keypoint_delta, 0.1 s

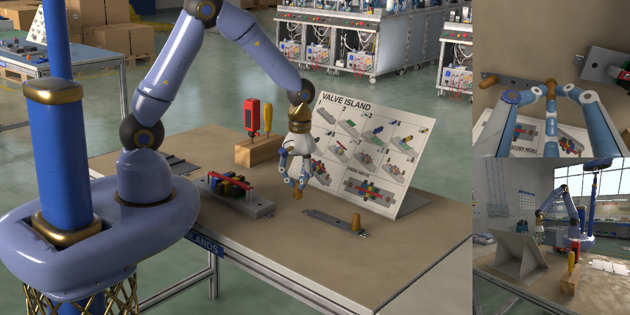R 171 607 1395, 2 100 0, -45 1 89, 13, tips 0 -15 146, 13 7 146, -11 7 146. Base. Camera 716, 0 36 93, 100 0 0

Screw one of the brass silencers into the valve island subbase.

R458489514495501515497500486t500515492i482488488m517490489
